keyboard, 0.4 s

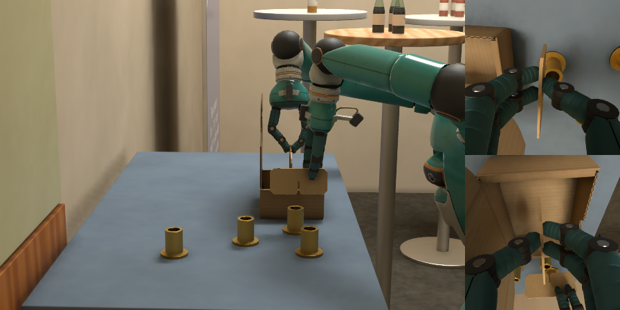R 131 378 1717, 2 93 -37, 100 -4 -4, 0, tips 0 -9 145, 12 7 146, -12 7 147. L 161 386 1515, -12 99 5, -5 4 -100, 0, tips 0 7 145, 12 -9 146, -12 -9 146. Base. Camera 510, 0 23 97, 100 0 0

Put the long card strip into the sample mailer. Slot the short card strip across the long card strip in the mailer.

R> f36 w3 k1 L> d5 r4 w17
